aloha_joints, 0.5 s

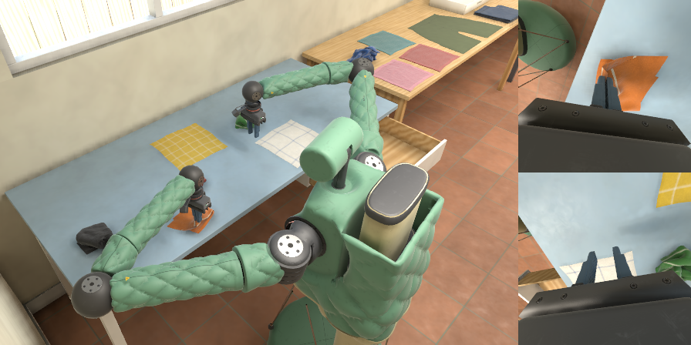R joints 119 59 -107 123 -73 89 -21, 621 -261 941, 0 0 -100, 99 -12 0, 30. L joints 101 60 -93 139 98 -89 -3, 511 207 857, 0 -1 -100, 99 14 0, 2. Torso joints 460. Base. Camera -353 895 2031, 48 -58 -66, -78 -63 -1
[1.761, 1.041, -1.632, 2.418, 1.707, -1.559, -0.052, 0.02, 2.081, 1.023, -1.868, 2.150, -1.279, 1.548, -0.367, 0.27, 0.460, 0.000, 0.000, 0.000]

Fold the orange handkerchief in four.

[1.808, 0.977, -1.615, 2.398, 1.769, -1.569, -0.008, 0.00, 2.082, 1.023, -1.867, 2.150, -1.278, 1.548, -0.367, 0.27, 0.459, 0.000, 0.000, 0.000]
